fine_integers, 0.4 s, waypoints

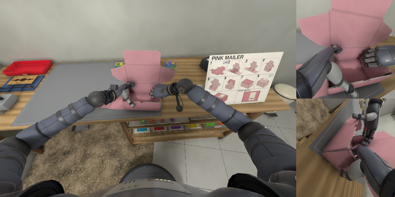R 553 -81 42, 47 -3 -88, 7 100 0, 36, tips 15 24 124, 21 74 125, 4 75 125, -13 72 122, -27 74 109. L 538 64 84, 6 -73 -68, -100 -2 -7, 96, tips 17 31 112, 21 -121 114, 7 -122 115, -5 -121 112, -32 -118 91. Base. Head -2 52. Camera 121 -2 580, 62 -2 -79, -3 -100 0
55348,-8080,4182,906,26505,-220,3622,1522,2363,12399,2055,7445,12516,416,7524,12518,-1252,7186,12164,-2747,7384,10899,53753,6404,8386,17468,-17705,8291,9600,1716,3093,11203,2085,-12135,11375,651,-12185,11511,-485,-12136,11219,-3176,-11797,9137,0,0,0,-295,9085

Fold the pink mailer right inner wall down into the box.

55539,-8713,4096,918,26529,-211,1291,1626,3260,12226,2065,6649,12394,418,6986,12457,-1252,6786,12164,-2747,6984,10899,53659,6258,7129,17244,-17328,7877,9600,1487,2938,11256,2078,-12146,11368,440,-12229,11495,-1231,-11786,11460,-2787,-11385,9475,-1,0,-2,-293,9085
